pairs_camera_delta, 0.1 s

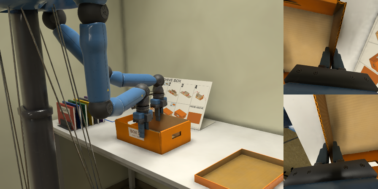R 11 201 1533, 5 98 22, 72 -18 67, 17. L 102 140 1781, 5 98 21, 72 -18 67, 12. Base. Camera 617, -5 -97 -22

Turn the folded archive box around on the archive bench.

R: position x=-1 y=-1 z=+0 rotation rx=+0.1 ry=+0.0 rz=-0.1 grip=-16 | L: position x=-1 y=+0 z=+0 rotation rx=+0.0 ry=+0.0 rz=-0.1 grip=-12 | base forward=+0 left=+0 turn_left=+0.0
